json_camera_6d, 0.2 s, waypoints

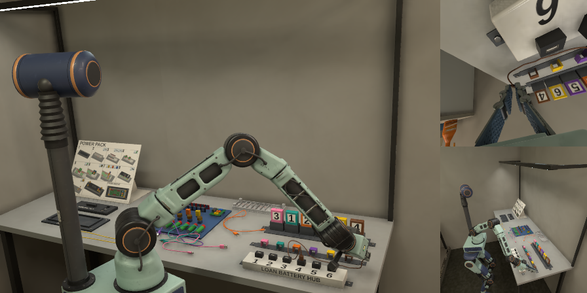R 468 356 1424, 53 41 74, -77 -12 62, 11. Base. Camera 1644, -6 -96 -26
{"arm": {"position": [0.468, 0.356, 1.424], "rotation": [-0.350, 0.902, -0.253, -0.771, -0.124, 0.625], "gripper": 0.011}, "base": [0.000, 0.000, 0.000]}

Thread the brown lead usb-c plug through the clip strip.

{"arm": {"position": [0.467, 0.356, 1.424], "rotation": [-0.350, 0.902, -0.253, -0.771, -0.124, 0.625], "gripper": 0.001}, "base": [0.000, 0.000, 0.000]}
